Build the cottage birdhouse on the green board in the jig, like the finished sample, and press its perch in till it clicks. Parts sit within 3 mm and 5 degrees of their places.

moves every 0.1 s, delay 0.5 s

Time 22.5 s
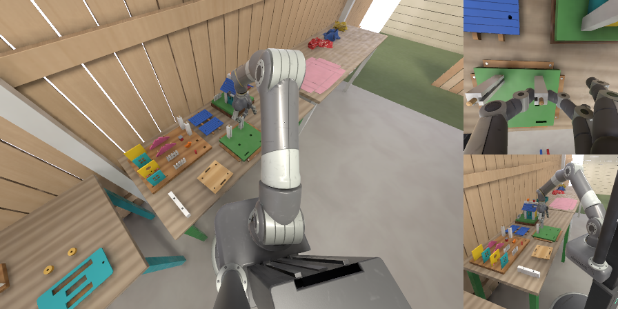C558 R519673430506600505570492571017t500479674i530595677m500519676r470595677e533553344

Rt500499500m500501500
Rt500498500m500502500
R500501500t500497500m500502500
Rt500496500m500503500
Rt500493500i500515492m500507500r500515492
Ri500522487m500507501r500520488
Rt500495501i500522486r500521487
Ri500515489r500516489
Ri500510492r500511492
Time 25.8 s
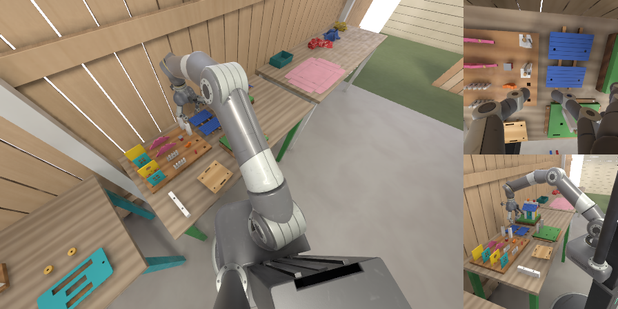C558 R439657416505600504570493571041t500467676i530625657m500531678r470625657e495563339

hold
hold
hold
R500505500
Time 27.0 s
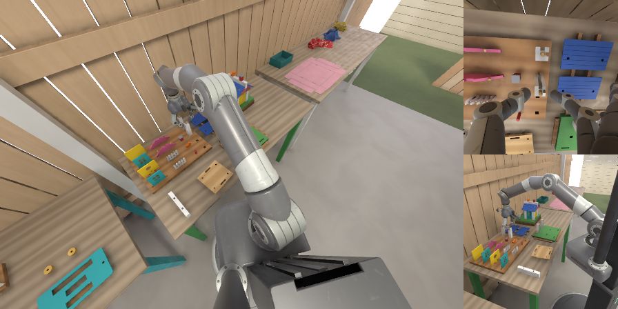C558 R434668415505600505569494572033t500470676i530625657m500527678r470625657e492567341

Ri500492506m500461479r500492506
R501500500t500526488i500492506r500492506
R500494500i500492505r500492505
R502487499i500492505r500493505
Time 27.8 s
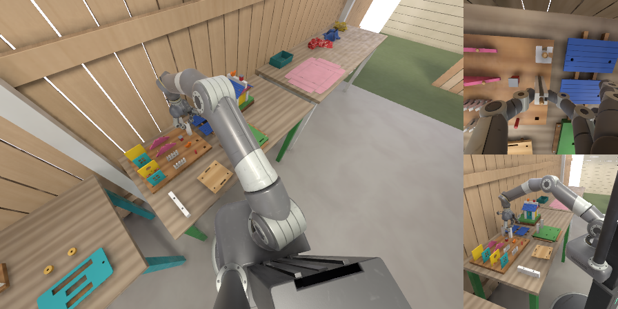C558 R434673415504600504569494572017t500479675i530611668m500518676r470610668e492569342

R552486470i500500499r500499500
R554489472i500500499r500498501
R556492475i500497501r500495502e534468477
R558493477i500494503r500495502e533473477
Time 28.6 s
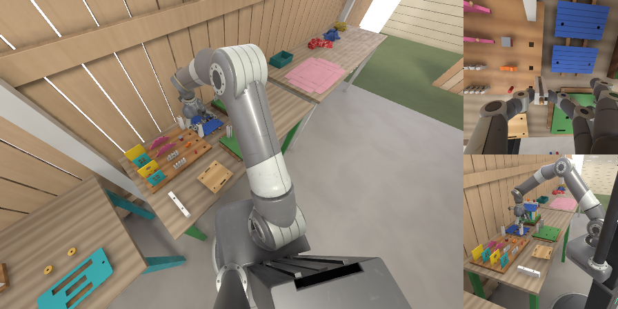C558 R460661401504600506569493572017t500479675i530601674m500518676r470604672e509544329

R558504503
R551508507
R533515508500501499500
R517520505
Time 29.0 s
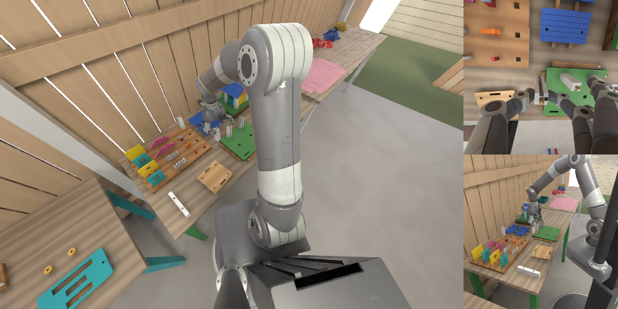C558 R489659392504600505569493572017t500479675i530595676m500518676r470597675e526531317

R506517502
R501511500
R499506500
R499504500
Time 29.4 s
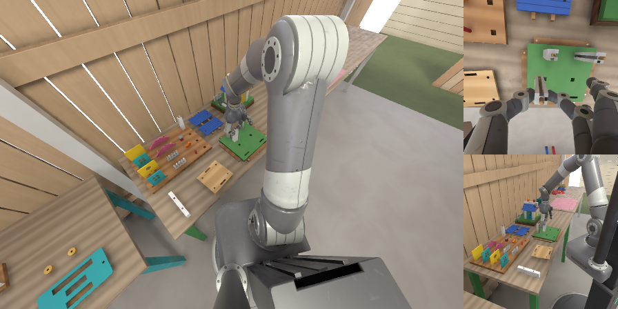C558 R511660393504600505569494572017t500479675i530595676m500518676r470596676e531530316

hold
R500500500
hold
hold
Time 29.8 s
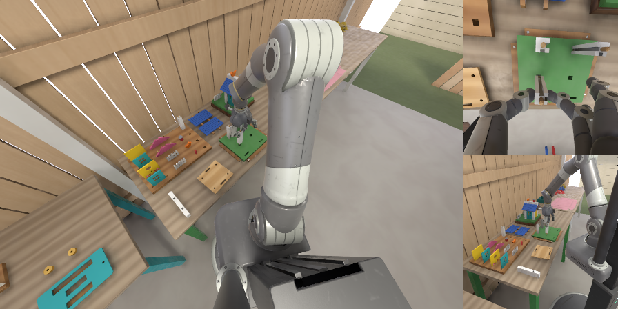C558 R516667394505600505570493572017t500479675i530595676m500518676r470596676e532533320

R500503500500499500500
R501507500
R501509500499499500500
R500508500t500527487m500462480r500499501
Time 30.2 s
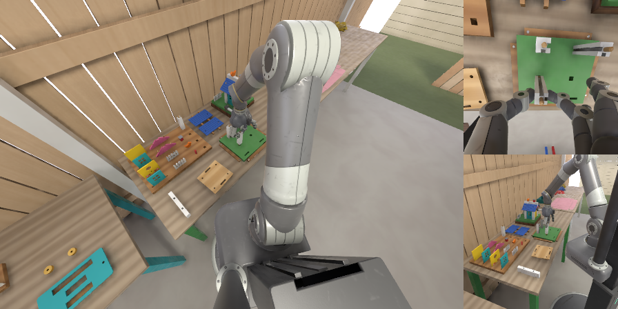C558 R515669395505600505570493571017t500479675i530595676m500518676r470596676e532533321

R500506500
R500504500
R500504500
R500503500
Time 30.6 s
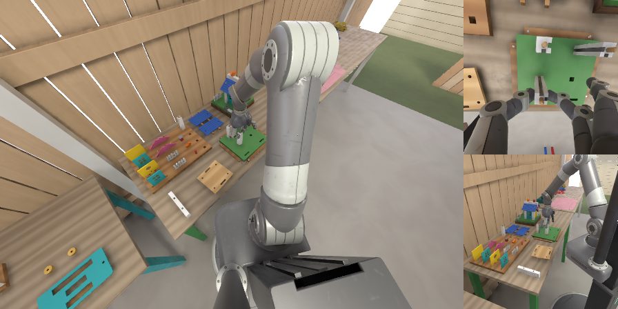C558 R516671395505600504569494572017t500479675i530595676m500518676r470596676e532534322

R500502500
hold
hold
Rt500514495m500479492
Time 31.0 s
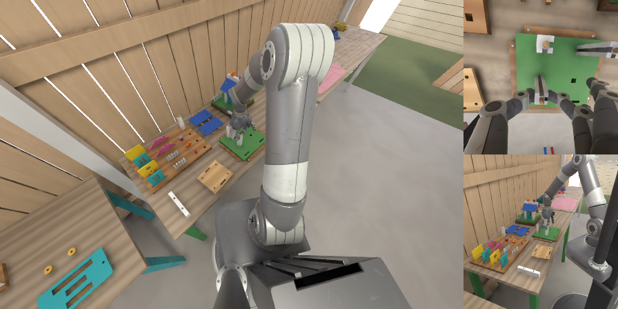C558 R516673395505600504568494573017t500479675i530595676m500518676r470595676e532535324

Rt500500501m500499500
R500501500t500498500m500501500
Rt500497500m500502500
Rt500497499m500503499
Rt500494500i500508496m500506500r500508496
Rt500493500i500517491m500507501r500517491
Ri500520488r500522486
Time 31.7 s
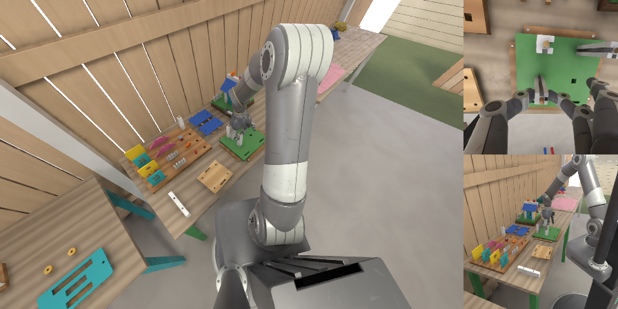C557 R515673395505600504569494573020t500477675i530595676m500521677r470595676e532535324

Rt500497501i500519487m500503501r500519487
Rr500513490
Ri500508493m500501500r500507494
R500499500i500504496r500503497
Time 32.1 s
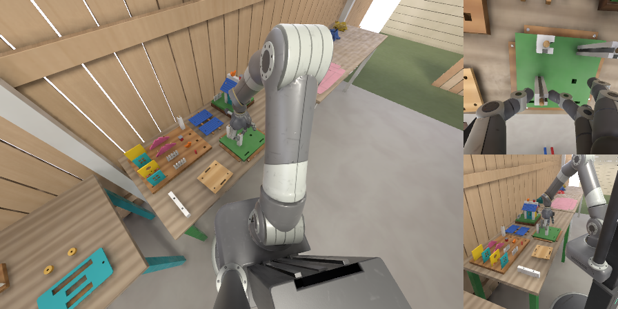C558 R515674395505600504569494573031t500472675i530603673m500526677r470603673e532535324

R500494500i500503497m500501500r500504496
R500488500
R500480500t500498500m500502500
R499471500500498501500i500501499r500503497
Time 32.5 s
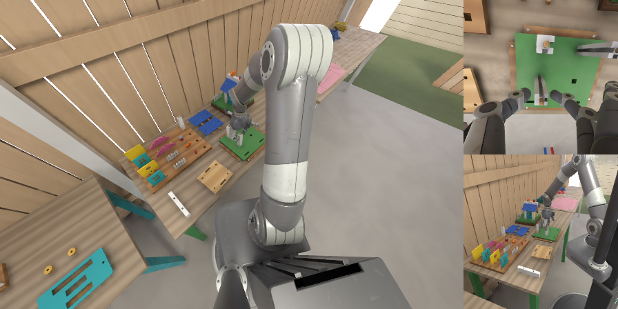C558 R516674395505600504569494573037t500469676i530621660m500529678r470622660e532535324

R493472502500492501500r500503497
R483480506500484501500
R474487510500476501500r500503497
R468491512501470501500e503504507
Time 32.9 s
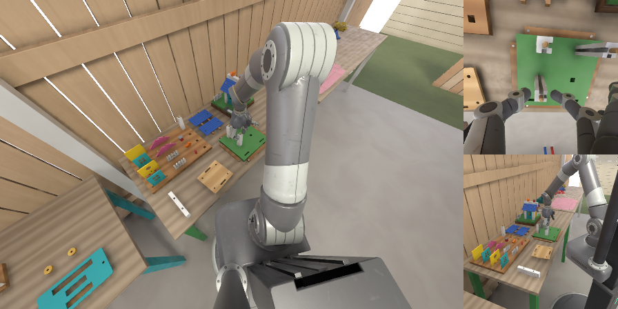C558 R516670395505600504568494573038t500469676i530624658m500529678r470621660e532534322

R467493512502467501500
R467494512502467502500r500503497
R465495512502467502500
R466496513503467501500r500503497
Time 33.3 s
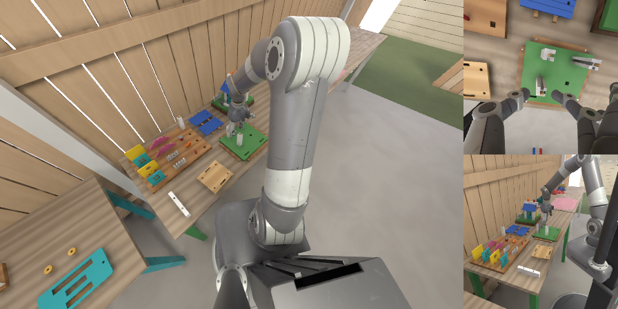C558 R509659397502600506550494586041t500467676i530625657m500531678r470620661e533531318

R466496513504467501500r500507494
R466497512504467501500
R466498512505468501500r500508493
R466498512505468501500r500503497
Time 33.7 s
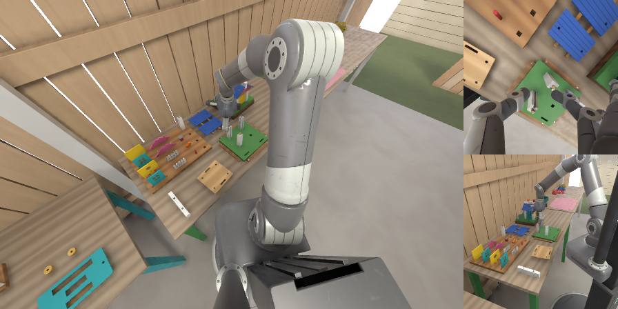C558 R493656402496600508501492600041t500467676i530625657m500531678r470618663e533534322

R466498513506467500500
R466499513507467500500
R466500512507468500500
R466500512507468500500
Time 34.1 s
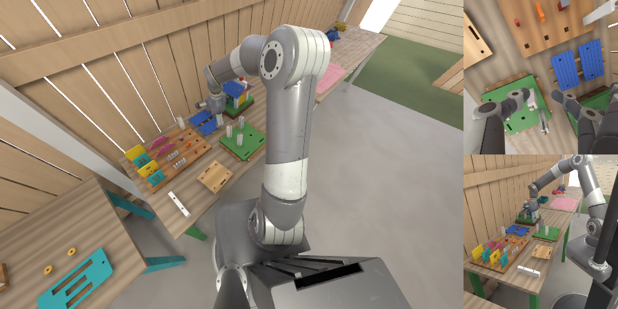C558 R478655408491599511453486587041t500467676i530625657m500531678r470624658e532538328

R466500512507468499500
R466500513508468499500
R466501513509468499500e495519517
R466502512509468499500
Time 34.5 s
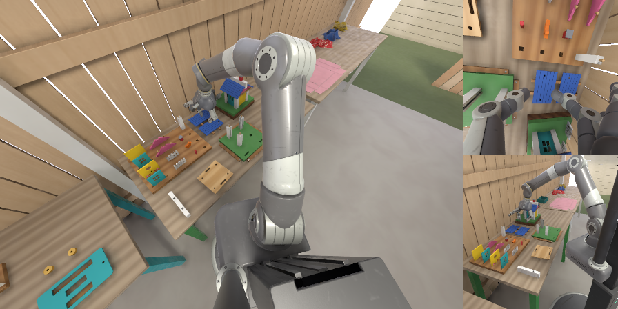C558 R463654414485598513417480551041t500467676i530625657m500531678r470625657e530544335

R466502512510468499500
R466503512510468499500
R466505512511469498500
R467507513511470498500
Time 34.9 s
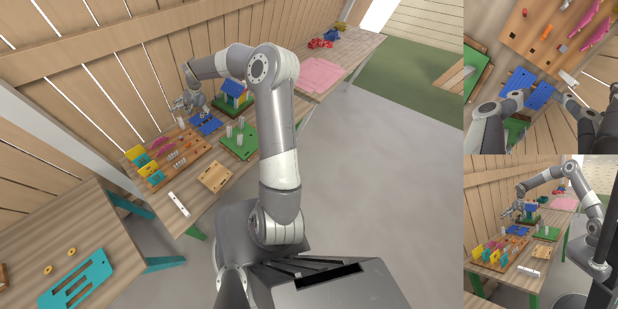C558 R449654418480597515403479509041t500467676i530625657m500531678r470625657e528550341

R471509511510474498500
R478511508508480499500
R486512504505488500500
R495510502502495500500
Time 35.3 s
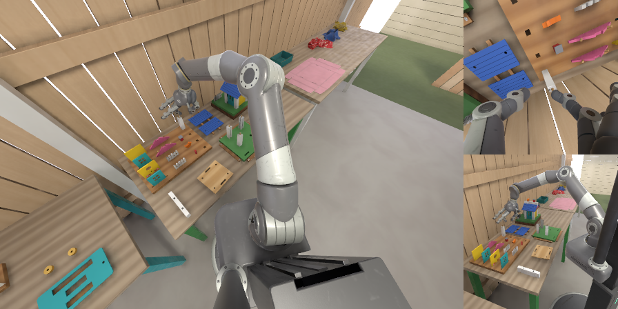C558 R432656424474595518413485453041t500467676i530625657m500531678r470625657e521562350

R500508501
R501506500
hold
hold
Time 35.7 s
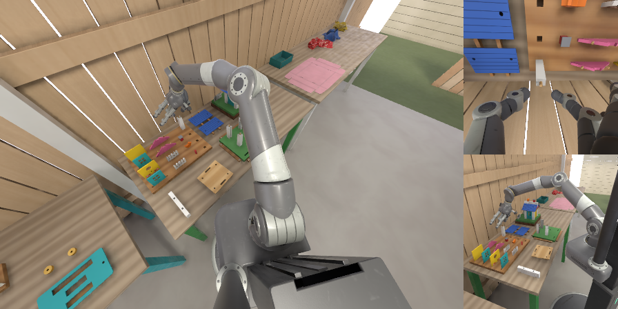C558 R422661428470593520432493427041t500467676i530625657m500531678r470625657e516570353

hold
R500506499
R499512499t500505500m500496500
R499519500t500513500m500489500
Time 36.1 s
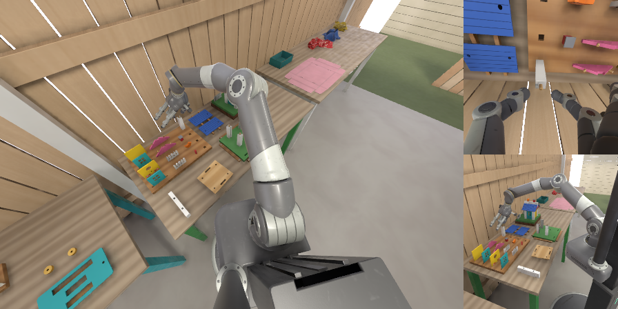C558 R421663428470593520433494426041t500467676i530625657m500531678r470625657e516572354

R500522500m500489500
R500518500t500503499i500500501m500496499
R500511500t500512496i500495504m500482494r500495504
R500504500t500521490i500493506m500468485r500493506
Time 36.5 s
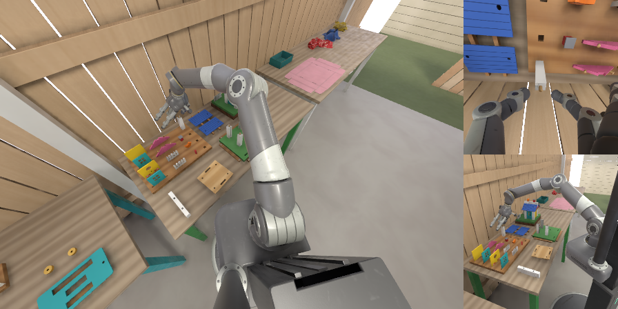C558 R421666428470593520433494426040t500468676i530625657m500530678r470625657e515573354

Rt500529487i500491508m500460479r500493506
Ri500494505r500492506
Ri500495503r500492506
R500499500t500526488i500495504r500492506
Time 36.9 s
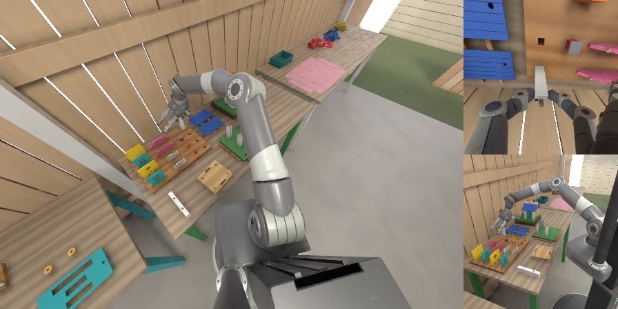C558 R421674428470593520433494426020t500477675i530624658m500520677r470624658e514576356

R500493500i500497502r500492505
R501486500500501501500r500492505
R507481499497508502500r500492505
R515481498493516503500i500498501r500492505
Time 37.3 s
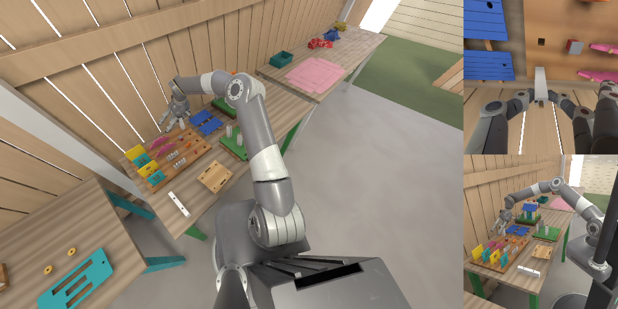C558 R421674428470593520433494426017t500479675i530612668m500519676r470614665e515576356

R522483498490523504500e515486496
R527484497487528505500i500497502r500497501
R529485497486531505500i500496502r500499500
R529487497486531504500i500497502r500499500
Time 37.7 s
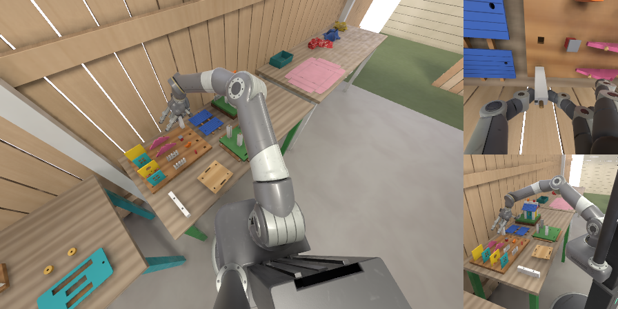C558 R422669428469593520429491430017t500479675i530608670m500519676r470605672e516573355

R528488496486532503500r500497501
R528488497486532503500i500498501
R530490497486532503500i500500499r500497501
R529490496486531503500
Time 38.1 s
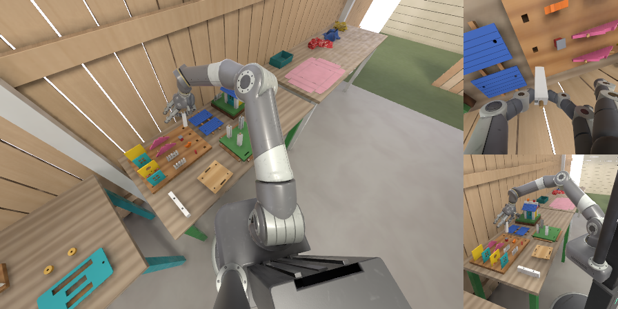C558 R433661427470594515409476467017t500479675i530605672m500519676r470599675e523566352

R529490497486532502500i500498501
R528491496486532501500i500494503
R529492497486532500500
R529492497487532500500e509492494
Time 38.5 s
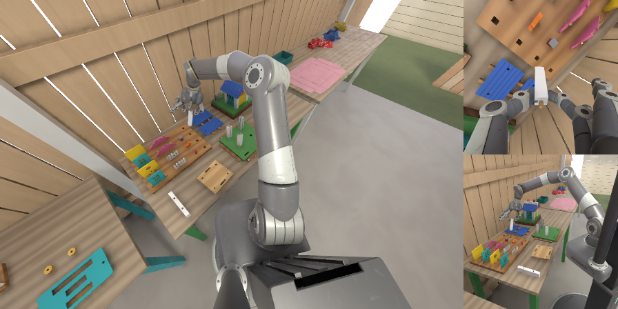C558 R446657425471595510407470520017t500479675i530602674m500519676r470595676e528559349

R529493497487532500500i500497501
R529493497487532500500
R529493496487532499500
R529494496487532498500
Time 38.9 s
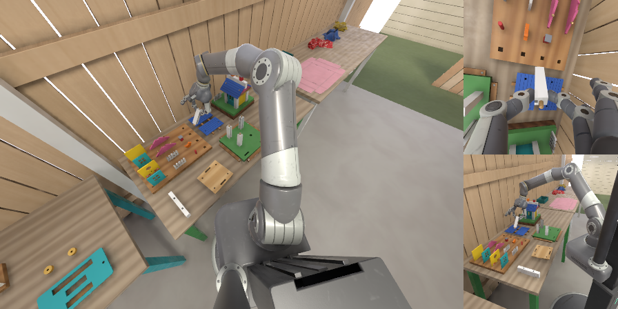C558 R459652424473596504430477568017t500479675i530598675m500519676r470595676e532554345

R529494497487533498500
R529495497487533498500
R529495497487532497500
R529496497487532496500
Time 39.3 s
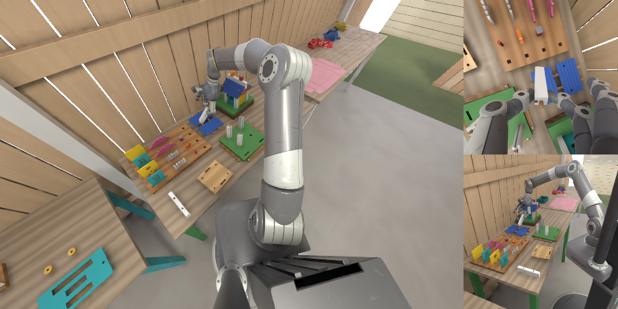C558 R472649422474596498472494596017t500479675i530595676m500519676r470594676e536550342

R528496497488532496500
R529497497488532495500
R529497496488532495500
R529499497488532494500
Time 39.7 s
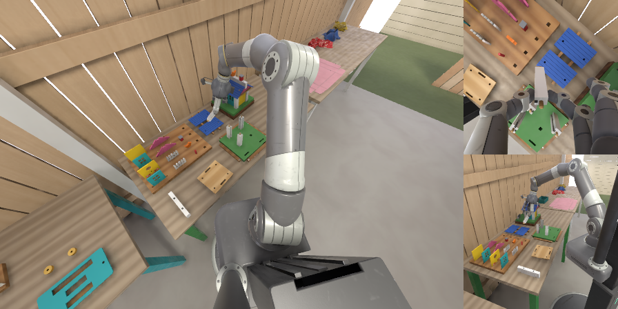C558 R485647421475596492522514596017t500479675i530595676m500519676r470594676e537548339

R529500496488532494500e504501501
R528500496488532494500
R530501497488532493500
R529503497488532492500
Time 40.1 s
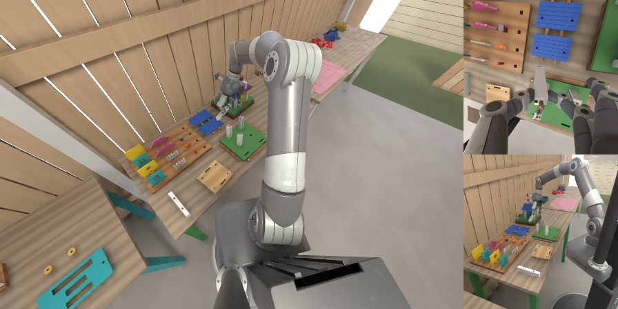C558 R498645419476596487567526570017t500479675i530595676m500519676r470594676e537546338

R528505497489532492500
R528506497489532491500
R529508497489531491500
R529513497489531491500
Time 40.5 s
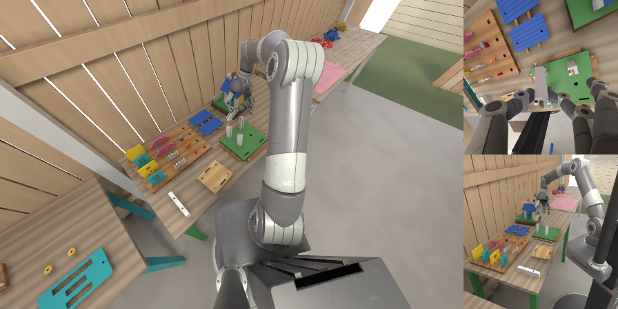C558 R511646418477595481593527523017t500479675i530595676m500519676r470594676e538547338

R528520497489530490500
R525527497490528491500
R518534498493520493500
R511537499497511496500
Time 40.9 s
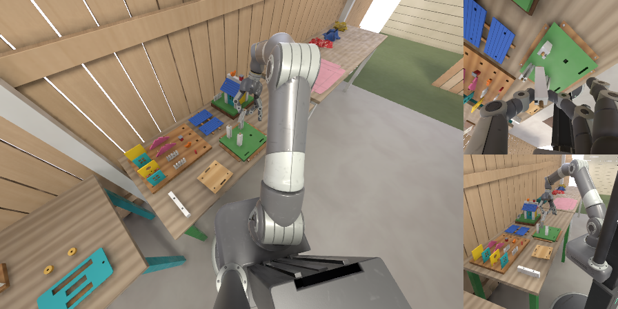C558 R523648416479595475595514471017t500479675i530595676m500519676r470594676e538549341

R504527499499504498500
R501515499e503505504
R500507500
R500504500
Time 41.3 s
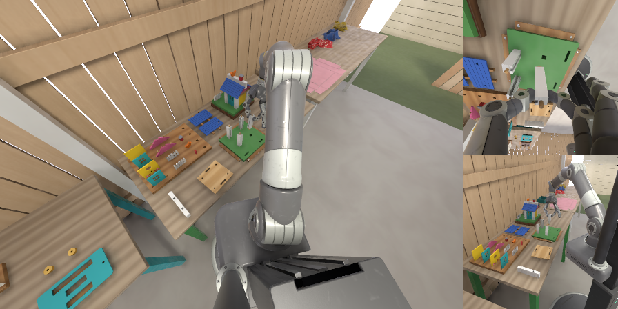C558 R534658415479593471578497437017t500479675i530595676m500519676r470594676e538553344

hold
hold
hold
hold
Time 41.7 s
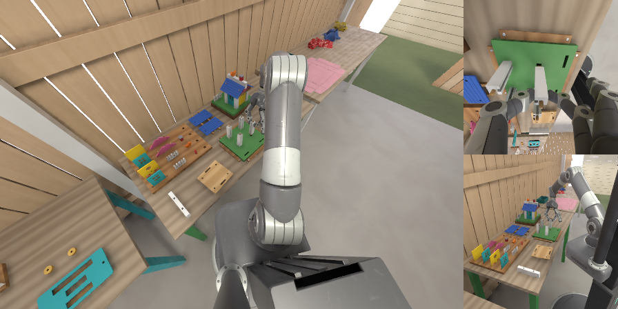C558 R535669415480593470574494432017t500479675i530595676m500519676r470594676e539559349

R500504501500501500500
R500507501
R500508500500501500500
R500506500
R500506500
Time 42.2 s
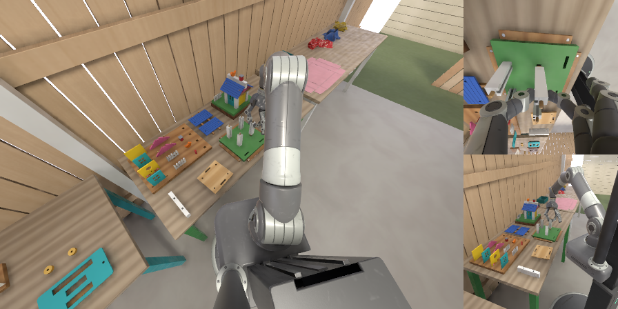C558 R535669415480593470574494433017t500479675i530595676m500519676r470594676e539559349

R500505500
R500504500
R500504500
hold
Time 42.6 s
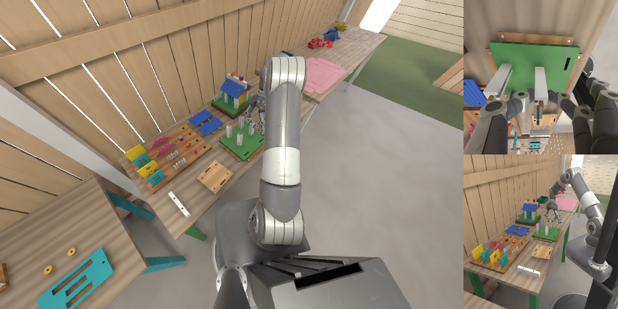C558 R535672415480593470573494432017t500479675i530595676m500519676r470594676e539560350

hold
Rt500514495m500479492
R500501500t500501500m500499500
Rt500498500m500501500
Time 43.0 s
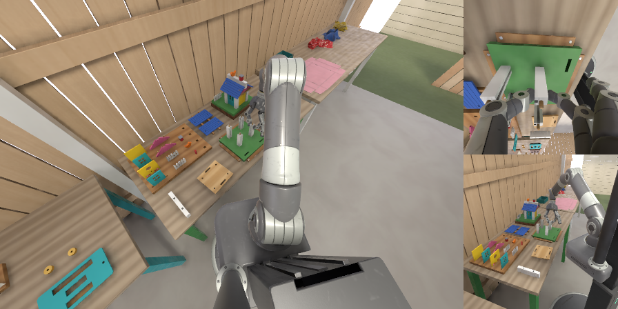C558 R535674415480593470573494432017t500479675i530595676m500519676r470594676e539561350

Rt500497500m500502500
R500501499t500496500m500502500
Rt500493500i500508496m500506500r500509496
Rt500493500i500519490m500507500r500517491
Ri500520488m500505501r500517490
Ri500515489m500503501r500516489
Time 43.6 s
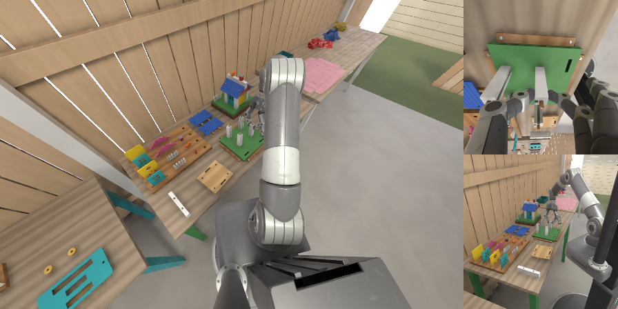C558 R535674415480593470573494432021t500477675i530595676m500522677r470594676e539561350

Ri500510492r500514489
Ri500509493r500511492
R500499500t500499501i500507495r500507495
R500495500
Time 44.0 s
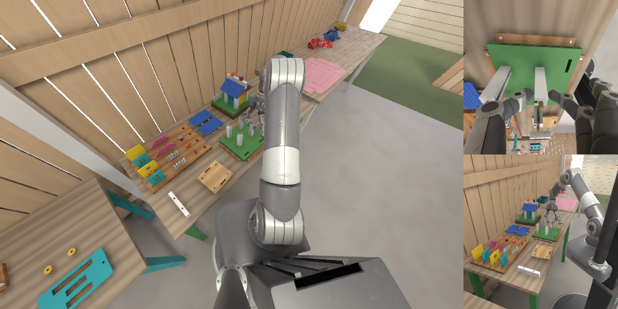C558 R535674415480593470573494432034t500471675i530608670m500527677r470606671e539561350

R500489500
R500480500t500505500m500495500
R499472499r500500499
R491472494499500500500t500506500m500495500
